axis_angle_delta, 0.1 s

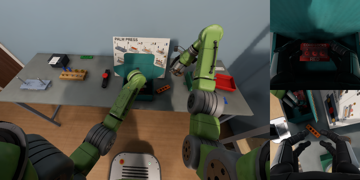R 621 -213 207, 10 35 -93, 96 -26 0, 28, tips 18 -23 146, 18 21 145, -18 21 145, -18 -21 145. L 605 10 69, 55 -2 -84, -4 -100 0, 71, tips 18 44 147, 18 -44 147, -18 -44 147, -18 45 146. Base. Head 3 54. Camera 106 3 693, 58 3 -81, 5 -100 0

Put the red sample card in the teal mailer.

right position: 1.6 0.4 0.1; rotation: -0.15 0.05 0.99 9.6; gripper: 3.2; thumb: 0.0 -0.1 0.1; index: 0.0 0.3 0.1; middle: 0.0 0.3 0.1; ring: 0.0 -0.3 0.1
left position: 0.0 0.0 -0.1; rotation: 0.07 0.99 -0.11 0.1; thumb: 0.0 0.0 0.0; index: 0.0 0.0 0.0; middle: 0.0 0.9 -0.1; ring: 0.0 -1.0 -0.1
base: 0.0 0.0 0.0
head: -0.1 0.0
